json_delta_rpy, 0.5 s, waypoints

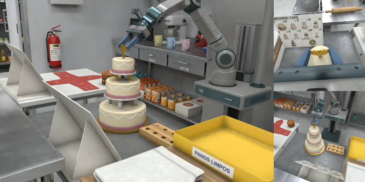R 738 -68 384, 79 1 -61, 2 -100 1, 53. Base. Camera 1450 992 557, -57 -77 -29, -81 59 2

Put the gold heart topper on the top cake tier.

{"arm": {"position": {"x": 0.3, "y": 0.0, "z": -12.3}, "grip": 0.39}, "base": {"forward": -0.1, "left": 0.0, "turn_left": 0.0}}
